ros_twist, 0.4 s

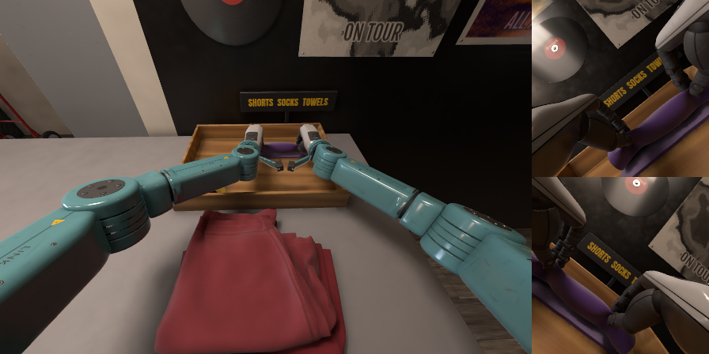R 788 -118 880, 64 11 -76, 77 1 64, 2, tips 16 34 125, 21 51 126, 7 52 127. L 786 23 881, 64 -8 -76, -76 -2 -64, 0, tips 17 -39 126, 22 -53 127, 3 -50 125. Base. Head 0 43. Camera 187 0 1283, 73 0 -68, 0 -100 0

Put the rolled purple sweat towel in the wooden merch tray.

right_twist: {linear: {x: -0.041, y: 0.000, z: -0.030}, angular: {x: -0.01, y: -0.06, z: 0.00}}
right_gripper: {position: 0.000}
right_thumb: {thumb_x: 0.000, thumb_y: 0.000, thumb_z: 0.000}
right_index: {index_x: 0.000, index_y: 0.000, index_z: 0.000}
right_middle: {middle_x: 0.000, middle_y: 0.000, middle_z: 0.000}
left_twist: {linear: {x: -0.040, y: 0.000, z: -0.031}, angular: {x: 0.00, y: -0.07, z: 0.00}}
left_gripper: {position: 0.000}
left_thumb: {thumb_x: 0.000, thumb_y: 0.000, thumb_z: 0.000}
left_index: {index_x: 0.000, index_y: 0.000, index_z: 0.000}
left_middle: {middle_x: 0.000, middle_y: 0.000, middle_z: 0.000}
cmd_vel: {linear: {x: 0.000, y: 0.000}, angular: {z: 0.000}}
head: {pan: 0.00, tilt: 0.00}
